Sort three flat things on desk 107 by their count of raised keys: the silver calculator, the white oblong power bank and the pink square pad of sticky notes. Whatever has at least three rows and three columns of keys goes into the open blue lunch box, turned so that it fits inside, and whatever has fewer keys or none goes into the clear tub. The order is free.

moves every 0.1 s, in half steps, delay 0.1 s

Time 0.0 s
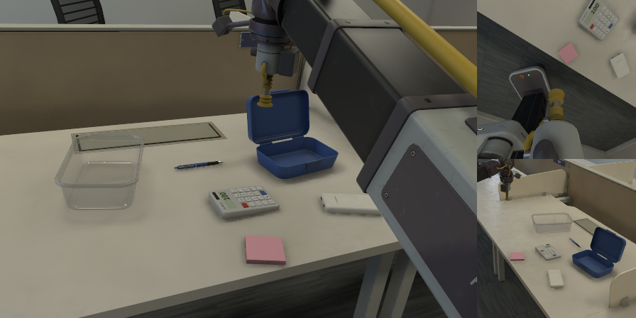C527 R519561411500600500538500593040e527521389

hold
R505514505
R512538514
R518570526
R521598532
R522612534
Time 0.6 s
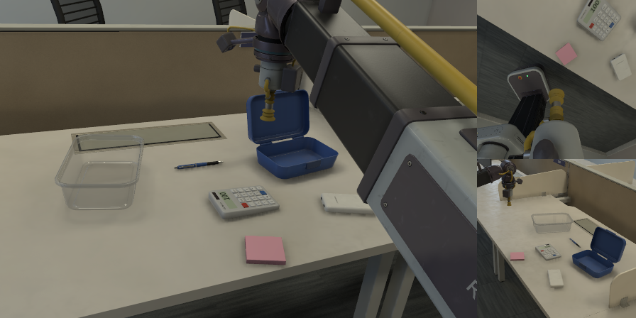C527 R522570414500600500538500593040e529526391

R523618533
R519620528
R516622523
R513624519
R511622516
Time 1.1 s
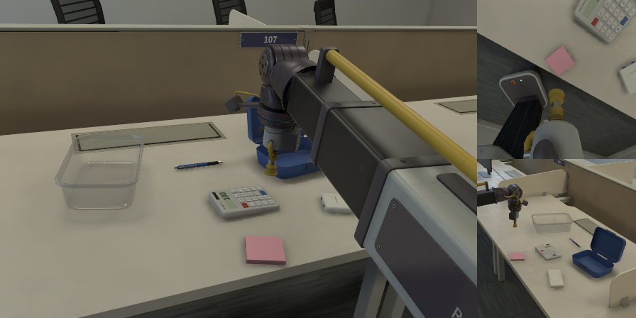C527 R526599421500600500538500593040e533550397

R508622512
R505620507
R503602505
R502582502
R502550500
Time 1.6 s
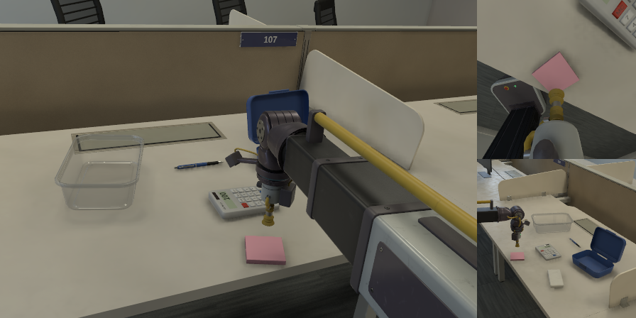C527 R528626423500600500538500593040e535575399

R500524498
hold
hold
R498504500500500500460
R498524500
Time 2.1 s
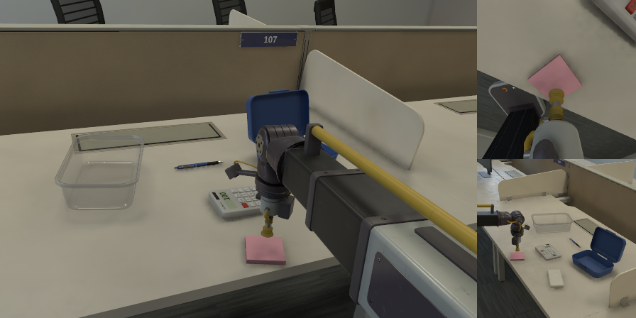C527 R528631423500600500538500593040e535580399

R496548499
R498552500
R498536500
R500518500
R500506500
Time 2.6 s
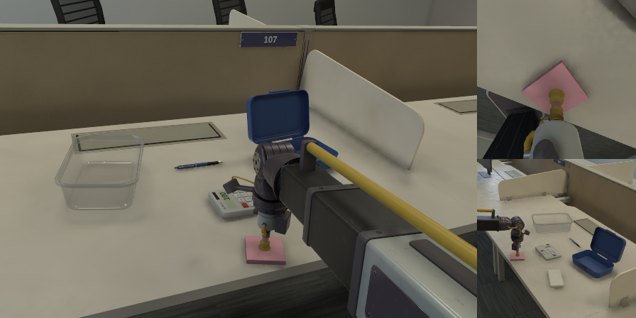C527 R528640423500600500538500593000e534588399

hold
hold
R500490500
R500472500
R500446500
R500432498
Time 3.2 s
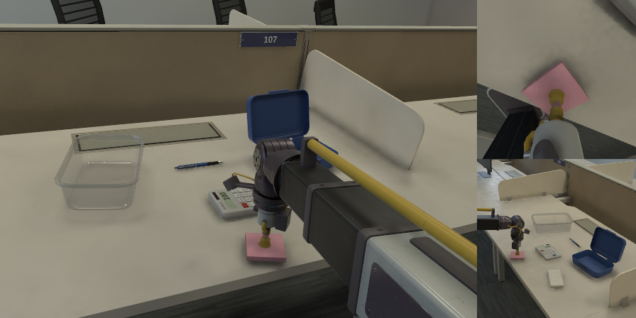C527 R528637423500600500538500593000e534586399

R500448500
R500474500
hold
hold
hold
R478494510
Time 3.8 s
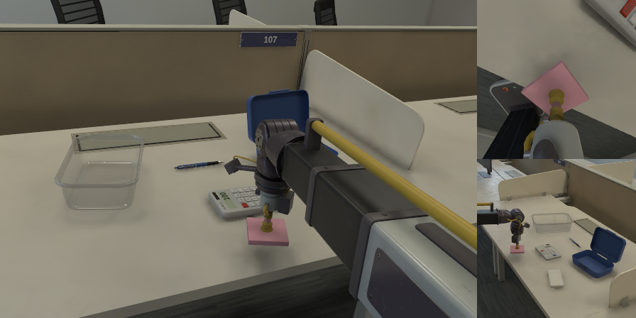C527 R528628423500600500538500593000e534578399

R450488519
R419480532500498500500
R403476540
R390472545500496500500
R386470547500496500500
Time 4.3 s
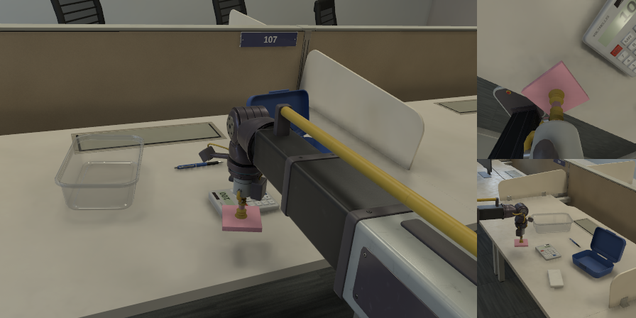C527 R512625430500600500537500593000e523576405

R388470545500496500500
R390472545500496502500
R388472545500494502500
R388472545
R388472545500496500500
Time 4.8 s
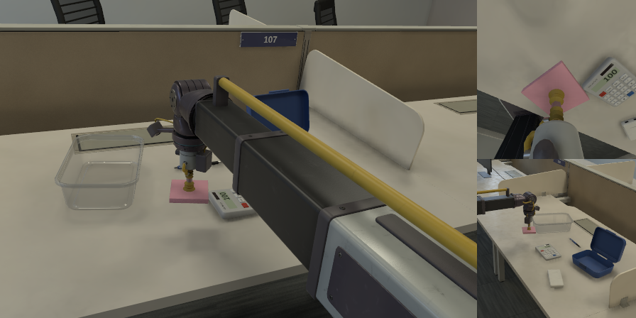C527 R485618441500600500533500594000e499570417

R388474545500496500500
R390480545500494500500
R388488545
R388500547500496500500
R388514545500496500500
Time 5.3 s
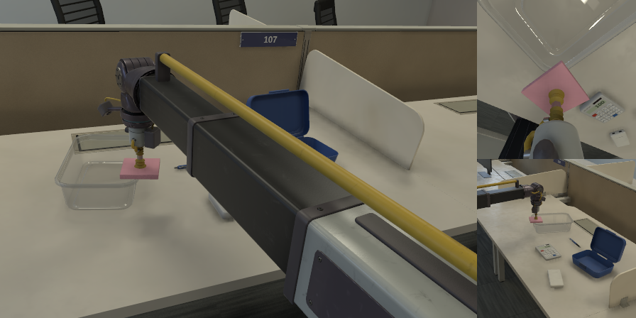C527 R458613452500600500529500596000e474565429

R399540541
R412564535
R439586526
R463592514
R485582505
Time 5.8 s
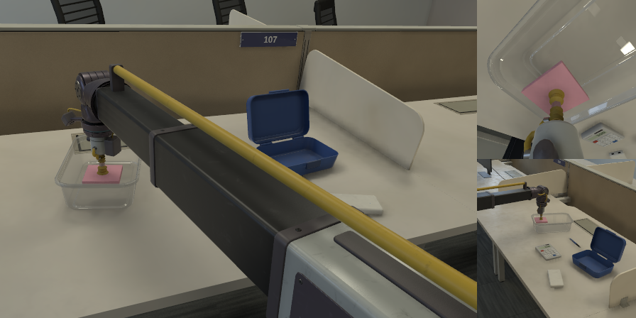C527 R438626460501600500528500596000e452574440

R496564501
R500544500
R502532500500498500530
R502518500
hold
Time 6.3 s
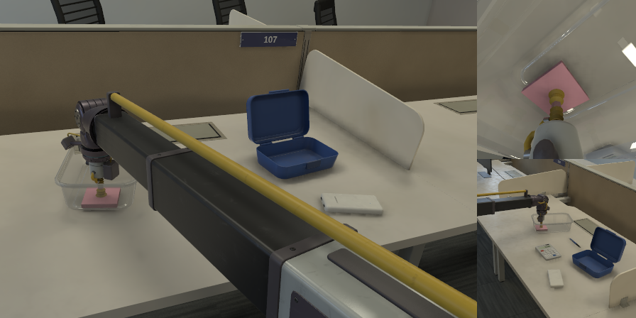C527 R436639461500600500527500596000e450588440

R500504500
hold
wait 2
R500484500
R502464500
R516434501
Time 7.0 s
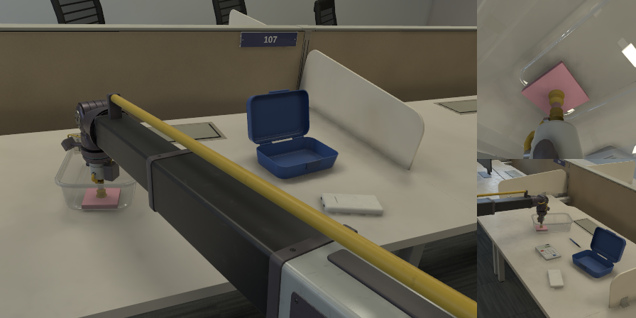C527 R436638461500600500527500596040e450586440

R536418502
R567418502
R593436502
R611460502
R619476503
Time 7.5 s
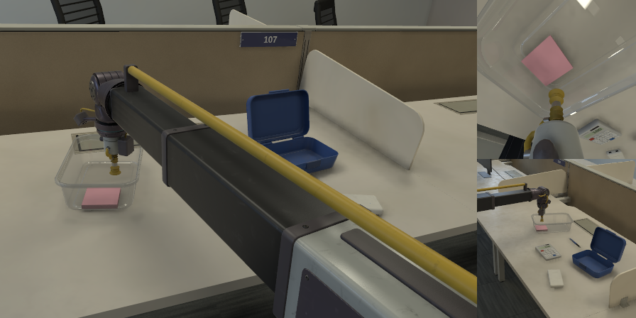C527 R448622461500600500527500596040e461573440

R623488504
R623490504
R623492504
R623492504
R623496504
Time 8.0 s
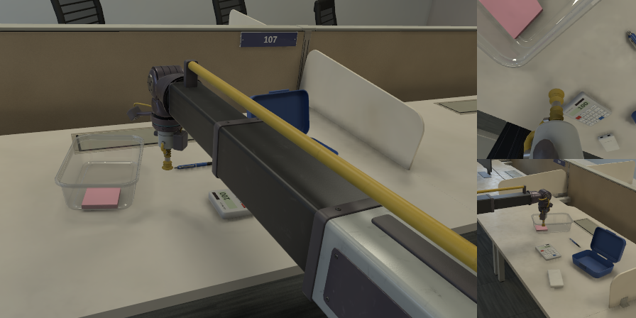C527 R477618462500600500527500596040e487570439

R621504503
R611524504
R597544503
R564554503
R532552502
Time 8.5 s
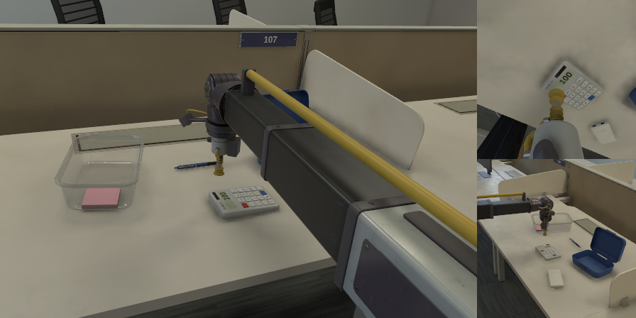C527 R504622463500600500527500596040e512573439

R510536500
hold
R500502500
hold
hold
R500524500500500500460
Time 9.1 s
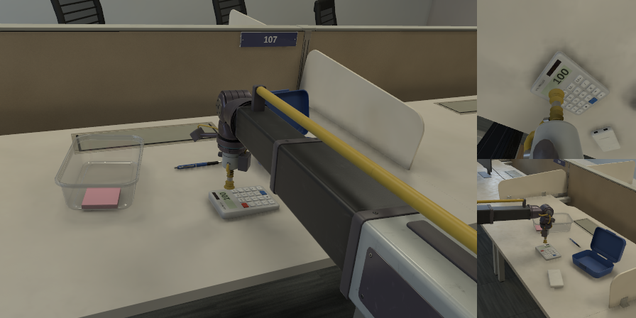C527 R509629463500600500527500596040e516579439

R502548500
R502554500
R500538500
R500518500
hold
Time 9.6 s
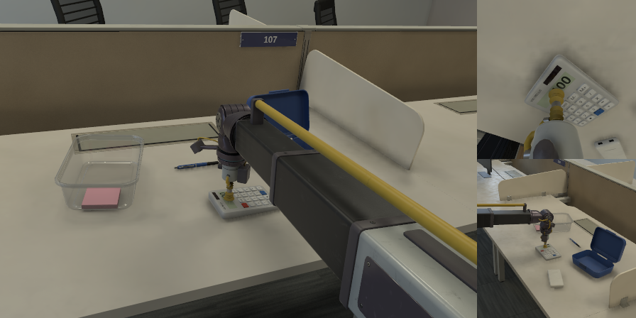C527 R509638463500600500527500596000e516587439

hold
R498490500
R498472500
R500444500
R500430500
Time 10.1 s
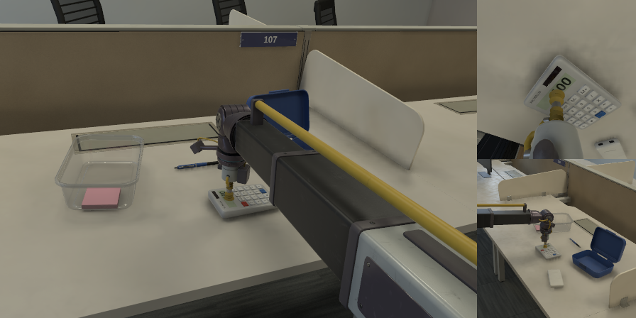C527 R509636463500600500527500596000e516585439

R500446500
R500474500
hold
hold
hold
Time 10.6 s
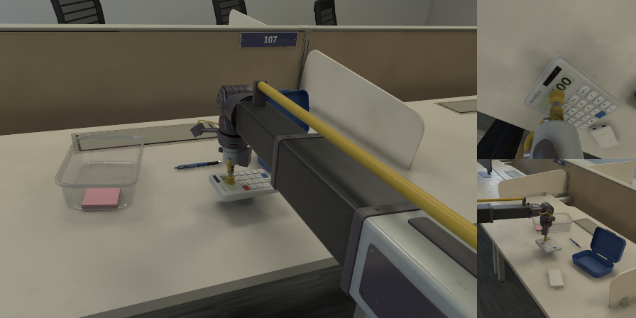C527 R509626463500600500527500596000e516577439

R515494521
R531488544502498500500
R548480572500496500500
R559476588500494500500
R568472598500492500500
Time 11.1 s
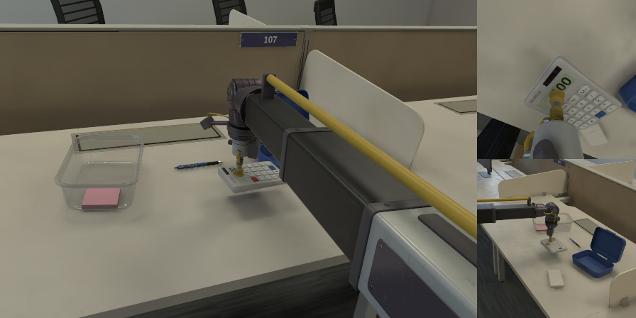C527 R515624472500600500526500597000e520575446

R569474600502492500500
R568474598500492498500
R567474599500492498500
R567478599500490500500
R569486600500492500500
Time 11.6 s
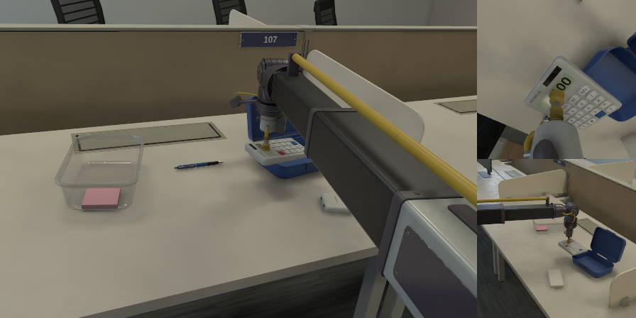C527 R532618496500600500519500598000e534570469

R568508598500492500500
R563530591
R547558567
R531576544502498498500
R513576521
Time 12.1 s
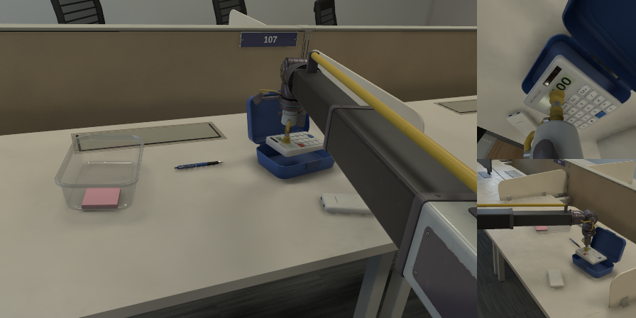C527 R546624516500600499515501599000e548573491

R505564507
R502542500
R500532498500502500530
R500518500
hold
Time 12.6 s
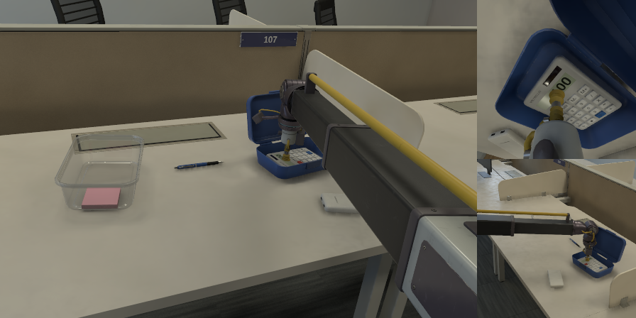C527 R547637518500600500514500599000e550586493

hold
hold
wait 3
R498484500
R500466498
R511444484
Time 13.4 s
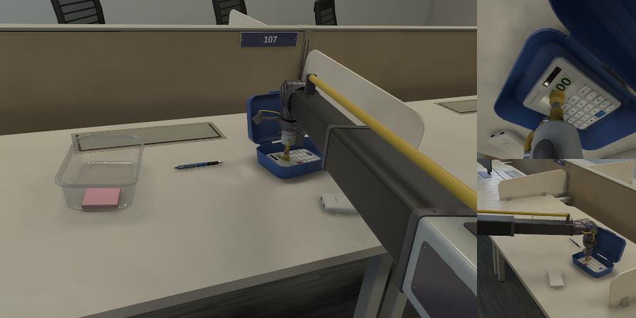C527 R547636518500600500514500599040e550586493

R526432466
R545440441
R558456425
R567474412
R569482409
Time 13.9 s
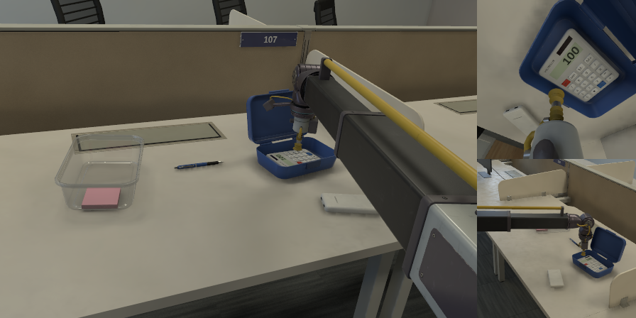C527 R556623506500600500514500599040e559573479

R572484407
R569486409
R569488409
R569498411
R564518416
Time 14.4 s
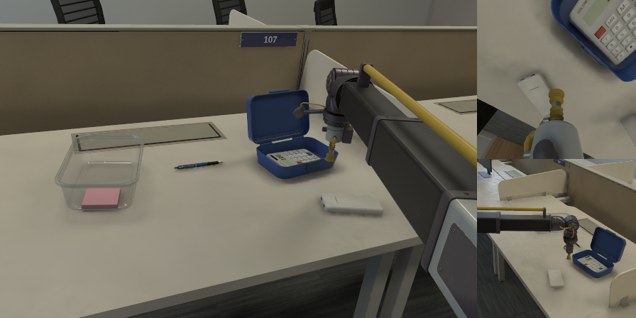C527 R571620486500600500514500599040e571571461

R555538429
R535550453
R518548477
R505532493
hold
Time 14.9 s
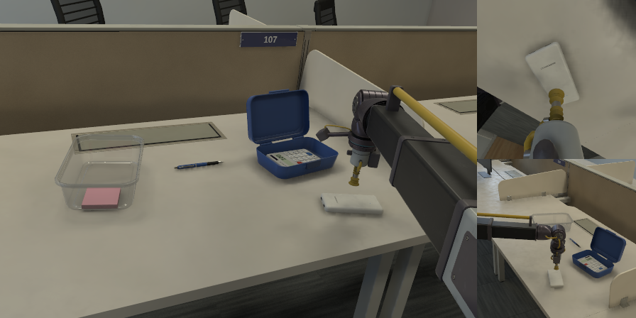C527 R582628471500600500514500599040e581578446

hold
hold
R500526500500500500460
R502548498
R504554499
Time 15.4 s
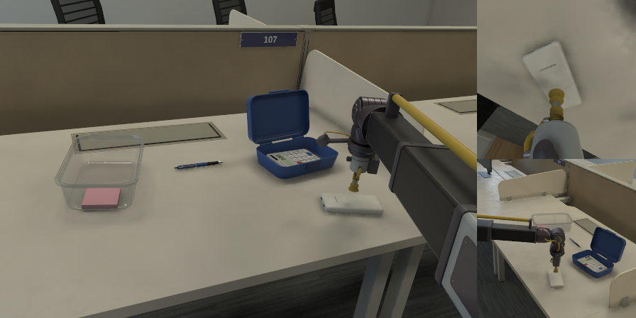C527 R582632471500600500514500599040e581580446

R502536500
R500520500
hold
hold
R500490500
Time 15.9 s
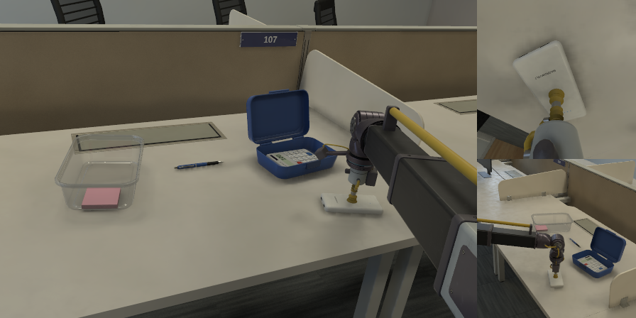C527 R583638471500600500514500599000e582587446

R500472500
R500444500
R500430500
R500444500
hold
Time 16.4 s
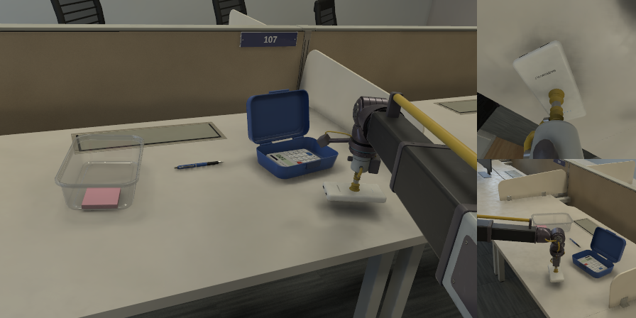C527 R583628471500600500514500599000e582580446

hold
hold
hold
R473494503500504500500
R442488506500512500500
R407484510500518500500
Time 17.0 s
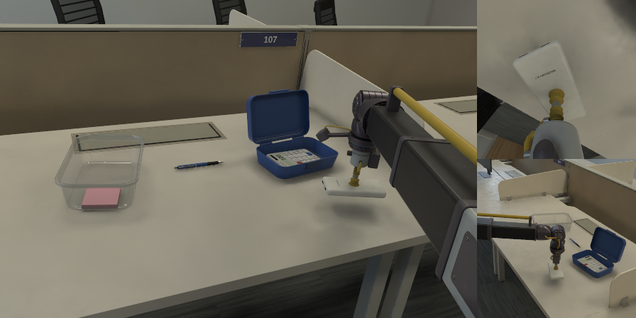C527 R580626472500600500516500599000e581577446

R392482511500522500500
R377480515500526502500
R376478514500528502500
R376478514500532500500
R376480512500534500500
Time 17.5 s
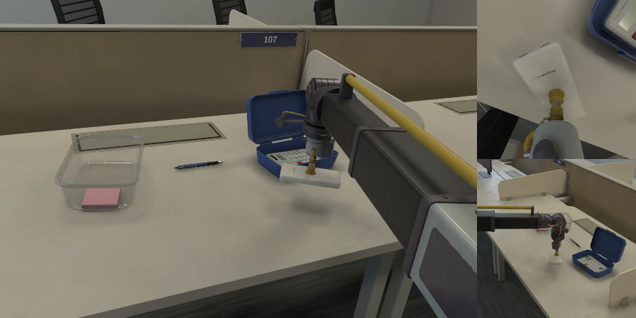C527 R553622475500600500536500593000e558573449

R374480512500538500500
R378480513500540500500
R377478515500540500500
R376478514500542502500
R376478514500542502500
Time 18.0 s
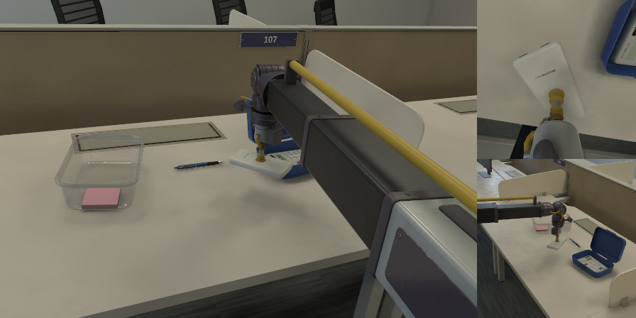C527 R523617478501600500563500577000e531569453

R378480513500542500500
R378480513500542500500
R376480512500544500500
R376478514500544502500
R374478514500542500500
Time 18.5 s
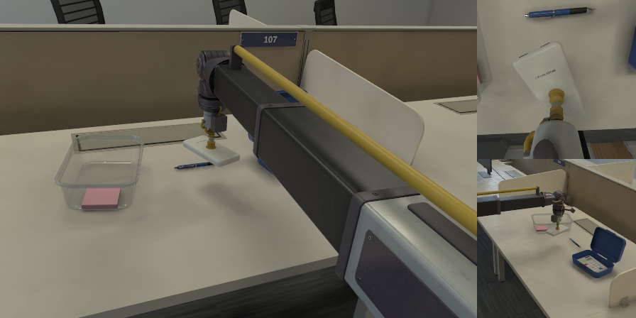C527 R493613482500600500587500550000e505565458

R376480514500540500500
R376482512500538500500
R376486514500536500500
R376494514500534500500
R376506514500532500500
